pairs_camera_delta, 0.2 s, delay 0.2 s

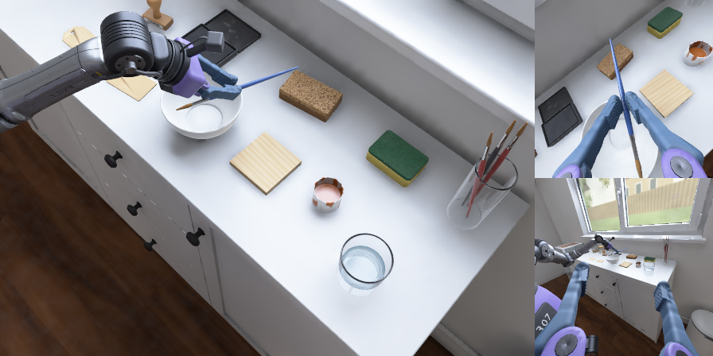R -55 400 369, 10 -82 56, 92 30 27, 100. L -64 -156 910, 64 16 75, 33 83 -45, 6. Camera 1638, 2 -50 -87

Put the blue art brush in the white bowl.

R: position x=+0 y=+0 z=+0 | L: position x=-2 y=-39 z=+13 rotation rx=+0.3 ry=-4.2 rz=-10.3 grip=-6
